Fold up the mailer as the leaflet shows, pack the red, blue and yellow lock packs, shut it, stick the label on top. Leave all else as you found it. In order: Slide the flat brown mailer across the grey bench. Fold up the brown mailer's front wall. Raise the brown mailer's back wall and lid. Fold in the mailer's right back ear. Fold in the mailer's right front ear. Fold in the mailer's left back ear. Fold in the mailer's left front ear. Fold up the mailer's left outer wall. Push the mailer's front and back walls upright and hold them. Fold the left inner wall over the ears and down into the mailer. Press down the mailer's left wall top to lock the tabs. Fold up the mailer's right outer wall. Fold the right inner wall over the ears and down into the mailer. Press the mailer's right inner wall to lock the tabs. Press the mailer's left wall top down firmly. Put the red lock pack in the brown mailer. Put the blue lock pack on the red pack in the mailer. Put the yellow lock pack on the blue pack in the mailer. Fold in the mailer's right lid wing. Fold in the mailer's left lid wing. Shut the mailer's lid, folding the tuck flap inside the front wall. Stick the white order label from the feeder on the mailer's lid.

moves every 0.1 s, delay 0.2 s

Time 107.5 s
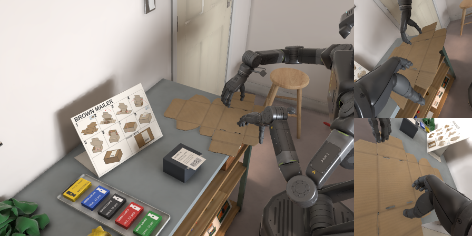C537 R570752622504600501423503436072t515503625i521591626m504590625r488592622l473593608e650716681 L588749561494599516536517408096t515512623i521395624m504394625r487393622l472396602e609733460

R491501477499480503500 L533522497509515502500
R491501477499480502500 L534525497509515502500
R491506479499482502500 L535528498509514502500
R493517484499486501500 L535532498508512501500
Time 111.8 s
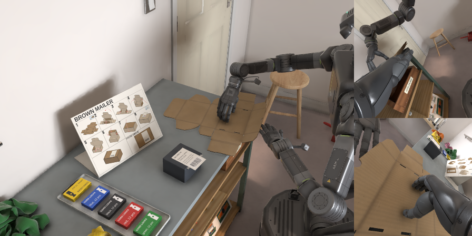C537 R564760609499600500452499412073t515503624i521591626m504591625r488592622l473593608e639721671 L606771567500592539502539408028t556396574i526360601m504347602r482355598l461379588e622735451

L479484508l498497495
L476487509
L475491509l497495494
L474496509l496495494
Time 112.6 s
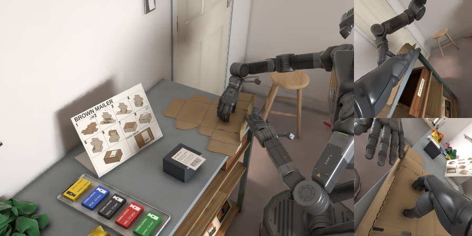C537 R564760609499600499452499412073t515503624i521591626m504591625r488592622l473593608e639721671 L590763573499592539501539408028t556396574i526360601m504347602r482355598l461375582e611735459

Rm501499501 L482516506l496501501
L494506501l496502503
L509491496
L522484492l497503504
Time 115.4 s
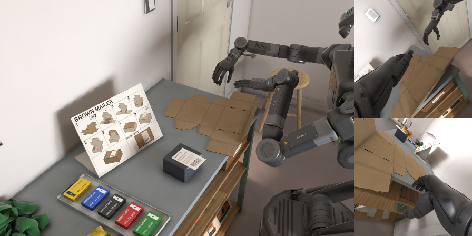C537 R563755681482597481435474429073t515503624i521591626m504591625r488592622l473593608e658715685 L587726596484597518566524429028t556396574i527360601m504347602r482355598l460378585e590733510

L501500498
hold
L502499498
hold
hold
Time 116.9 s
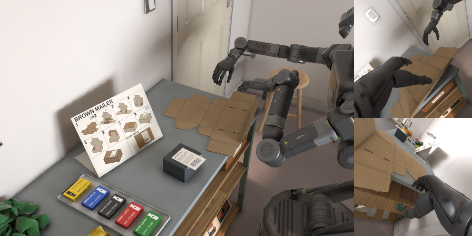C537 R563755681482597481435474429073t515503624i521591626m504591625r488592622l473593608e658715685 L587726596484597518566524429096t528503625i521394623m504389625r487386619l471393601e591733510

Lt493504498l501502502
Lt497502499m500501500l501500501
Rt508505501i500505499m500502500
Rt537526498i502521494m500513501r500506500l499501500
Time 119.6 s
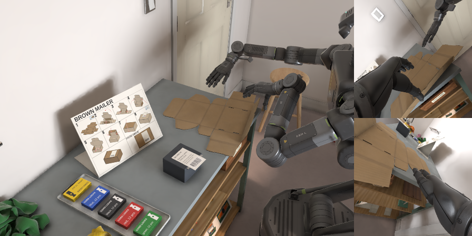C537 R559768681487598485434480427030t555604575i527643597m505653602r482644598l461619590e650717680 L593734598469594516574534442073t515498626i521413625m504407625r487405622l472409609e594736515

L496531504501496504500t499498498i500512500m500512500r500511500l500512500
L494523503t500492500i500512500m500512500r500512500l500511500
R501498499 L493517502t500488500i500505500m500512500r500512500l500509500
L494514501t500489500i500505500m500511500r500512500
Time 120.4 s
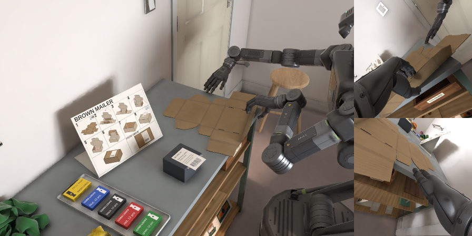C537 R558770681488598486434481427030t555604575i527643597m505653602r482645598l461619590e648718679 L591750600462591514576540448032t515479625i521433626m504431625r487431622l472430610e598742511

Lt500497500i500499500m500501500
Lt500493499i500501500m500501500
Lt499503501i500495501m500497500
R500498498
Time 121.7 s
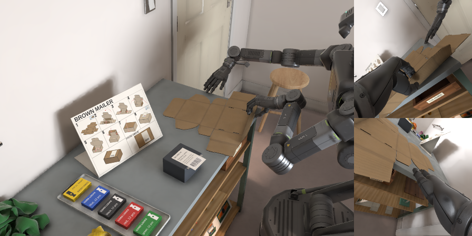C537 R558770681488598486434481427030t555604575i527643597m505653602r482645598l461619590e648718679 L591750600462591514576540448017t515469624i521438625m504437625r487439622l472437610e598742511

Lt500497500i500505500m500504500r500506500l501506500
Lt500497500i500505500m500504500r500506500l501506500
Lt500496500i500506500m500504500
Lt500496500i500506499m500504500
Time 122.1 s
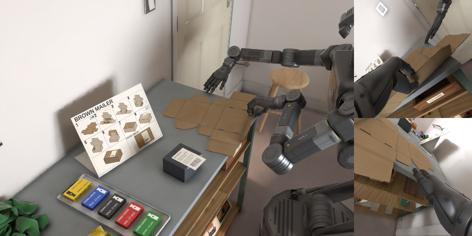C537 R558770681488598486434481427030t555604575i527643597m505653602r482645598l461619590e648718679 L591750600462591514576540448007t515465624i521444626m504442625r487447622l473444610e598742511

Lt500496500i500503499m500504500
Lt500501500i500501499m500504500
Lt500499499m500502500r500501500l500501500
Lt501484495i499509497m500502499r500503500l500503500
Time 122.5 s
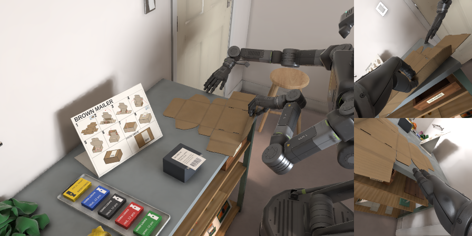C537 R558770681488598486434481427030t555604575i527643597m505653602r482644598l461619590e648718679 L591750600462591514576540448002t515464625i521447626m504446625r487449622l473446610e598742511

Lt503470487i499517493m500505497
Lt505462479i498523489m500508495
L500498499t504465480i496525487
L500492500499500498500t502465480i494526487m501507496r500501499l500501500e495495505
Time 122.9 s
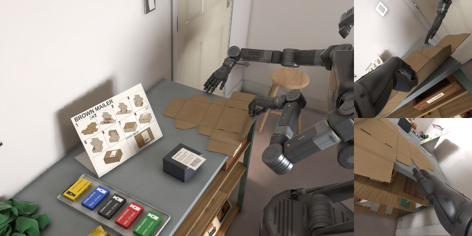C537 R558770681488598486434481427030t555604575i527643597m505653602r482645598l461619590e648718679 L591750600462591514576540448000t517460624i525446626m504449624r487451622l473449610e598742511

L498485500499500496500t502466481m501508496r502507496e493492509
L497480500498500495500e493491511
L496479500498500495500e494491512
L494476501498500495500r501505497e493489514
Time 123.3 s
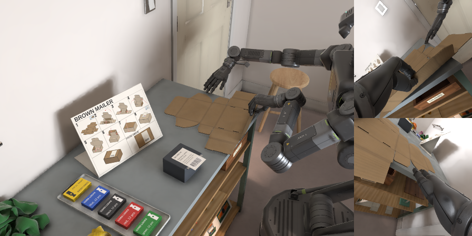C537 R558770681488598486434481427030t555604575i527643597m505653602r482645598l461619590e648718679 L590746601466593513577536448000t516459623i521447626m504449624r488452622l473450610e596740514

L492472502498499494500e492487517
L490468503497499492500e491483520
L490466503496500491500e485475520
L489464503496500491500e479465516
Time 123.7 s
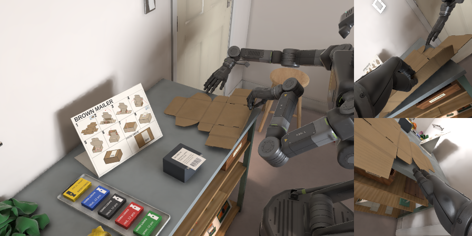C537 R558770681487598486434481427030t555604575i527643597m505653602r482645598l461619590e648718679 L587736602473596510580528447000t516459623i521447626m503449624r488452621l473450610e593735519

L489463503497500492500r500504498e475456512
L489463503497500491500e476453508
L490466502497500492500e480455506
L494477501498500494500e488470504
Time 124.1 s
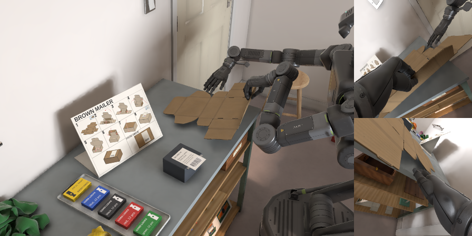C537 R558770681488598486434481427030t555604575i527643597m505653602r482645598l461619590e648718679 L584724603484598506582517446000t516459623i521447626m503449624r487452621l473450610e585720524

L498489500e495486502
hold
hold
hold
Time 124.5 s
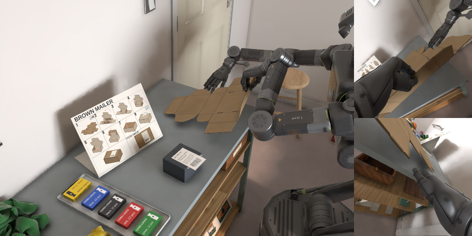C537 R558770681488598486434481427030t555604575i527643597m505653602r482645598l461619590e648718679 L582717604491600504583510445000t516459623i521447626m503449624r487452621l473450610e582712525

Lt502466481i498527486
R500498497
R500499486
R498500473500499501500
R495502465499499502500
R491503464498500503500
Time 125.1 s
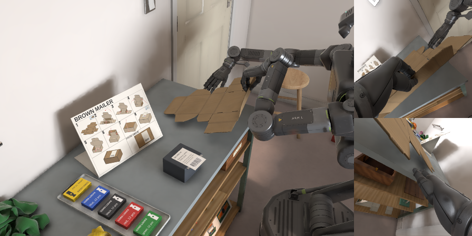C537 R558770676487598485434481427030t555604575i527643597m505653602r482645598l461619590e650719679 L582717604491599504583510445000t516459623i521447626m503449624r487452621l473450610e582712525

R488504465496501504500
R487505467495502505500
R486505468494502505500
R486505470495502505500e495510491 L501501499500500501500
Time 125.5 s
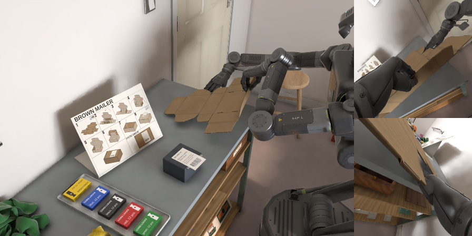C537 R553772663483597481435475429030t555604575i527643597m505653602r482645598l461619590e650724676 L582717604491599504583510445000t516459623i521447626m503449624r487452621l473450610e582712525

R486503472496502504500 L506511497502499505500t501466482e499502493
R488503475497503503500 L511523495504499509500e500509487
R489501478498503502500 L514530494505499511500
R492500482 L515532495505500511500
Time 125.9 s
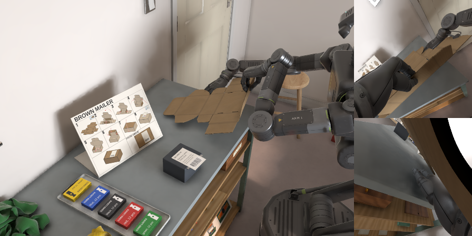C537 R548774653478595477434468432030t555604575i527643597m505653602r482644598l461619590e648727673 L583720603487599505583514446000t516459623i521446626m503449624r487453621l473450610e582713523

R495497490 L515532495505500512500i498528485r501502499
R499497496501501500500 L515532495505500512500
R501496500 L514532494504499512500
R502496500501501499500 L514532495504499511500e508516493
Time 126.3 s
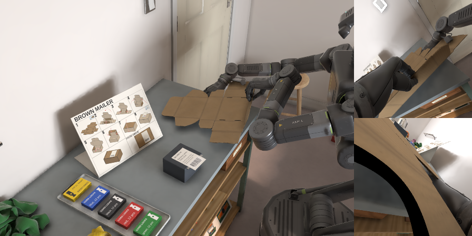C537 R545774648476594476433466434030t555604575i527643597m505653602r482644598l461619590e647728672 L588734602469594512579533449000t516459624i521446626m504450624r488454620l473450610e584721518

R502496501501500499500 L513530495504500511500t500466481r500501500e507513494
R502496501 L512527495504500510500e507512495
R503497501501500499500 L510522495504500508500e507512497
R502497500501500499500 L508517497503499506500e506509499
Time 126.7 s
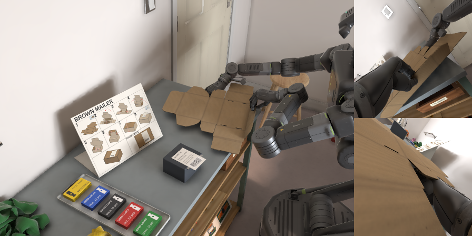C537 R545773648477595477432468434030t555604575i527643597m505653602r482644598l461619590e647728672 L592746600455588517574547452000t516459624i521446626m504450624r488453621l473450610e587727516

L505510498e503505500
L502504499500500502500
R501499499
hold
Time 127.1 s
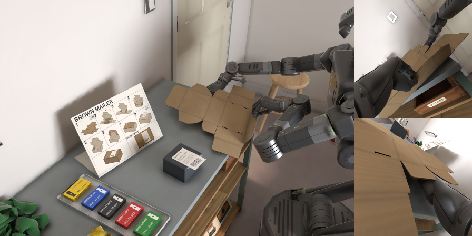C537 R546773649477595478432469434030t555604575i527643597m505653602r482644598l461619590e647727673 L594750600450585520571553454000t516459624i521446626m503450624r488453621l473450610e589729515

hold
R501498499501500500500 Lt499482493i499515494m501504498r500501500
L500499499t499500500i500501500m500501500r500501500
Lt500501500i500499500m500499500r500499500l500499500
Lt500501500i500498500m500498500r500498500l500498500
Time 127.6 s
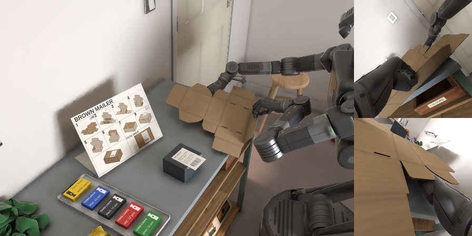C537 R546773649478595478432469434030t555604575i527643597m505653602r482644598l461619590e647727673 L594750600450584519571553454000t516460624i521446626m504450624r487453621l473450610e589729515

Lt500501499i500498499m500497499r500497500l500497500
Lt500501500i500497500m500497500r500496500l500496500
Lt499508500i500488500m500491501r500486501l500490500
L501498499t499514500i500487499m500485501r500483500l500481500
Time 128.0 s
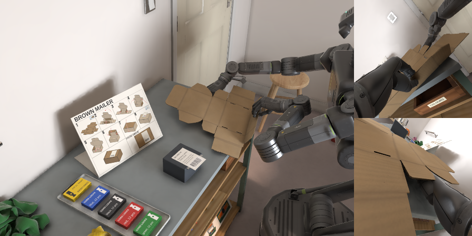C537 R546773649478595479432469433030t555604575i527643597m505653602r482644598l461619590e647727673 L594750600450585519571553453003t516463624i521443626m504447623r487450621l473447610e589729515

Rt499501500 Lt499517500i500485499m500485501r500480500l500479500
Rt500501500 Lt500518500i500485499m500484501r500482500l500484500
Lt500518500i500484500m500483501r500481500l500483499
Rt501500500 Lt500518500i500484500m500481500r500485501l500483499
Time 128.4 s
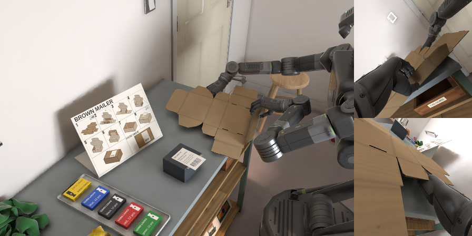C537 R546773649478595479432469433029t555604575i527643597m505653602r482644598l461619590e648727673 L594750600450585519571553453033t515478624i521428625m504431625r487430622l472427610e589729515

Rt497501500 Lt500511500r500487500
Rt498501500
Rt501500500 Ll500498500
Rt501500500
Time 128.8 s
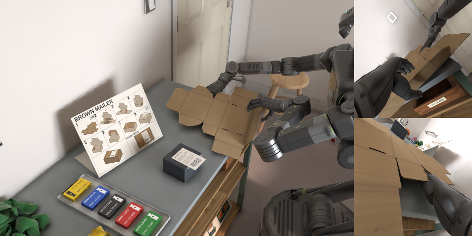C537 R546773649478595479432469433029t554604575i527643597m505653602r482644598l461620589e648727673 L594750600450585519571553453072t515497624i521410625m504410625r487410622l472408608e589729515

Rt502499500
hold
L498499497499500497500
L494501495497501492500
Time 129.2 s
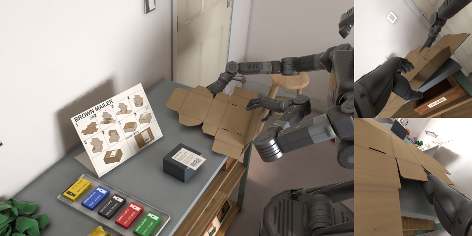C537 R546773649478595479432469433030t556603575i527643597m505653602r482644598l461620589e648727673 L594750600450585519571553453073t515497624i521410625m504410625r487409622l472409609e589729515

Rt499500500 L490503493496502488500
L488503493495502486500
L488503493495502486500
L489503494495502486500
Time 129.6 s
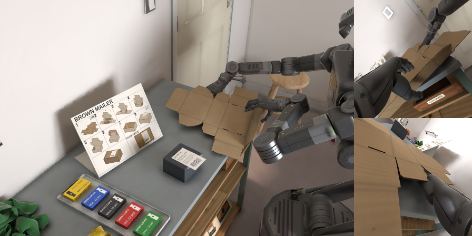C537 R546773649478595479432469433030t555604575i527643597m505653602r482644598l461620589e648727673 L591752598462591516577540450073t515497624i521410625m504410625r487409622l472409609e587728510

L489504494495502486500e495492487
L489504493495502486500
L490505494496502488500
L492507495497501491500
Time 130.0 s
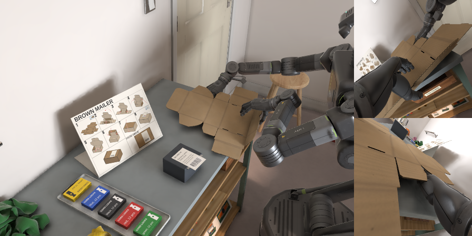C537 R546773649478595479432469433030t555604575i527643597m505653602r482644598l461620589e648727673 L587754596481598509581521445073t515497624i521410625m504410625r487409622l472409609e586726505

L494509497499501495500
L496511497
L498512498501500501500
L499512499502500502500
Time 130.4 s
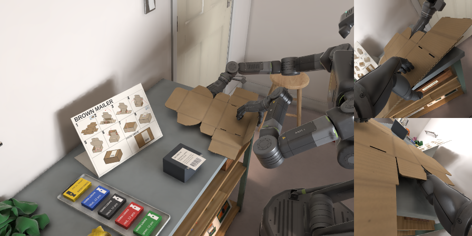C537 R546773649478595479432469433030t555604575i527643597m505653602r482644598l461620589e648727673 L585757594490599507582513444073t515497624i521410625m504410625r487409622l472409609e586726502

Rt499501500m500501499 L500512499502500503500
Rm500500499 L500514499501500502500m501499501
Rt500501500m500499500 L500514499501500501500m501498501
Rt501500500 L500512499m501498502
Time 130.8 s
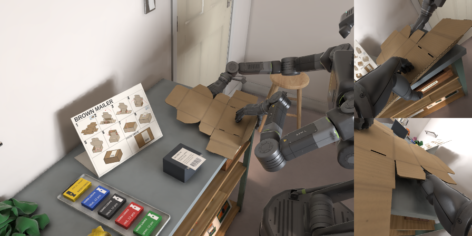C537 R546773649478595479432469433030t555604575i527643597m505654601r482644598l461620589e648727673 L584760595486599510581517444072t515497624i521410625m503410624r487409622l472409609e587728500

Rt499501500i500501499
Rt496502500 Lm501497503
Rt497501500 Li500499500
Rt500500499 Lm502496503
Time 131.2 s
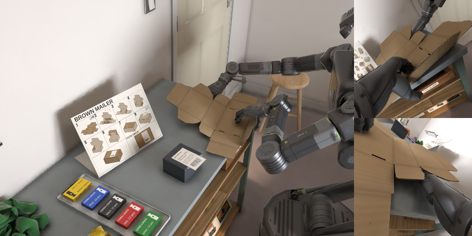C537 R546773648478595479432469433029t555604574i527643597m505653602r482644598l461620589e647727673 L584762595483598512581520445072t515497624i521410625m503411624r487409622l472409609e588729500

Rt499500500l500502497
Rt504498500
Rt503499500 Lm502495503
R499499498499500500500
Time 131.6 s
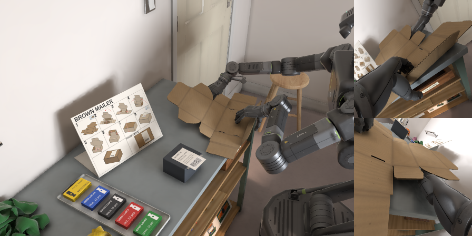C537 R546773648478595479432469433028t552605574i527643597m505653602r482644598l461620589e647727673 L584762595483598512581520445073t515497624i521409625m504411624r487409622l472409609e588729500

R497502494498502502500
R495503491498503502500t502499500 Lm502494503
R494502487499502502500
R497495486500499500500 L501507499
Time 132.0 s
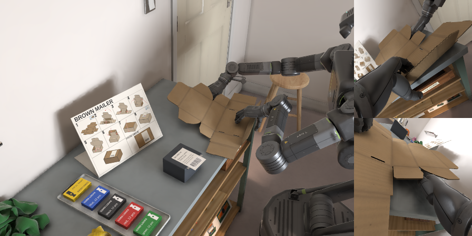C537 R545774647476594477431467436029t555604574i526643597m505653602r482644598l461620589e647728672 L584762595483598511581520445073t515497624i521409625m504410625r487409622l472409609e588729500

R503487488503497498500t501500500 L501507499498501497500
R509478491504496496500 Lm502497501
R512476492505495496500t502500499
R515477490504495497500t504499498 Lm502498501
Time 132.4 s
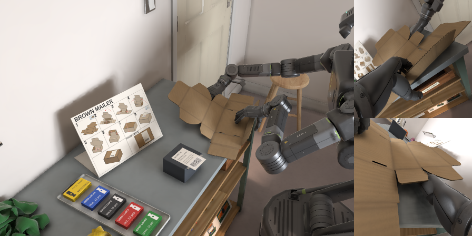C537 R545771644478595479432470434029t554604576i527644597m505653602r482644598l461620589e647727673 L583762595483598511581520445074t515497624i521409625m504407626r487409622l472409609e588729500

R516481487503494498500t505499498
R518485484502493499500t506499498 Lm502500501
R519490482501493500500t507499498
R521495483500493500500t504499498
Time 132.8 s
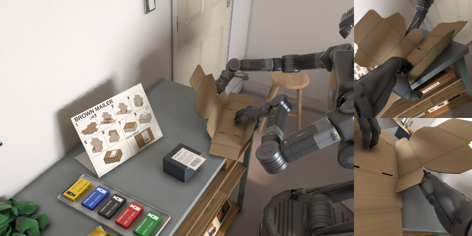C537 R550765641483597481435474429029t553604575i527644596m505653602r482644598l461620589e649724676 L584762595483598511581520445074t515497624i521409625m504407626r487409622l472409609e588729500

R522501483500494500500t504499499 Lm501500502
R520506483500494500500t505498499e510501505
R518511484501493500500t506498499 Lm501501502
R516516485501493500500t506497500
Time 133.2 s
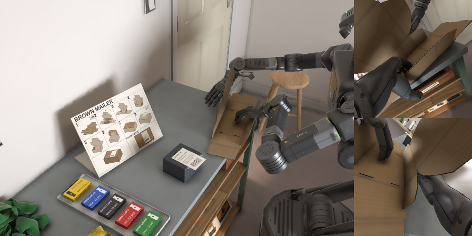C537 R558763635484596479441474424028t554605574i527644596m505653602r482644598l461620589e653724678 L584762595483598511581520445074t515497624i521409625m505407625r487409622l472409609e588729500

R515520487501495500500
L501507499m500502501
R500499500501500500500t507496502
R491490507502502500500t509496502
